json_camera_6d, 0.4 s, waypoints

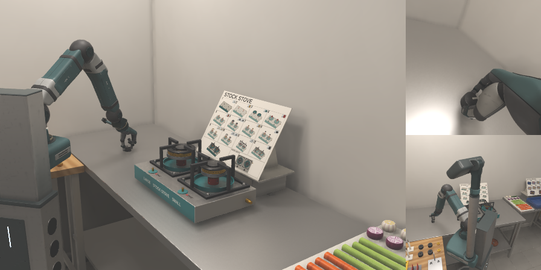R -385 63 2118, -14 91 39, 67 -20 72, 18, tips 16 23 124, 15 68 125, 7 44 70. Base. Camera 695, 1 -96 -29
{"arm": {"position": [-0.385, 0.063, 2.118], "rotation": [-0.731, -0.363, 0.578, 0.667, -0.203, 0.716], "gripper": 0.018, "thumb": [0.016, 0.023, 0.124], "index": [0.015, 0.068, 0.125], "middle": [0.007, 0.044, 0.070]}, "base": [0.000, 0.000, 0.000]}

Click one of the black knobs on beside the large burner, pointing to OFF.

{"arm": {"position": [-0.384, 0.049, 2.113], "rotation": [-0.730, -0.362, 0.579, 0.668, -0.204, 0.716], "gripper": 0.003, "thumb": [0.017, 0.040, 0.120], "index": [0.017, 0.052, 0.121], "middle": [0.007, 0.044, 0.066]}, "base": [0.000, 0.000, 0.000]}
